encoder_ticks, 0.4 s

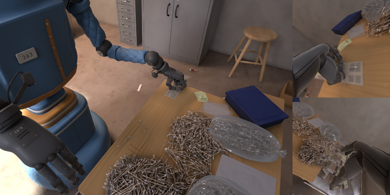R joints 72 59 -53 127 50 -87 58, 549 -261 261, 0 0 -100, 100 0 0, 96, tips 17 -13 122, 29 106 123, 6 107 125, -18 107 121. L joints 18 17 1 97 -5 -58 36, 598 385 7, 19 0 -98, -85 -49 -17, 0, tips 17 -35 107, 25 -56 109, 6 -44 70, -13 -41 62. Torso joints 180. Camera 821 -329 656, -36 62 -70, 87 50 0
2872,2723,1445,3497,2619,1057,2706,96,17,-13,122,29,106,123,6,107,125,-18,107,121,2254,2237,2061,3149,1996,1389,2463,0,17,-35,107,25,-56,109,6,-44,70,-13,-41,62,180

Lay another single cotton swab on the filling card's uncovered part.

2872,2722,1444,3497,2618,1057,2706,96,17,-13,122,29,106,124,6,107,125,-18,107,121,2278,2190,2035,3211,1904,1254,2541,5,17,-32,108,25,-61,109,6,-44,75,-13,-40,66,181
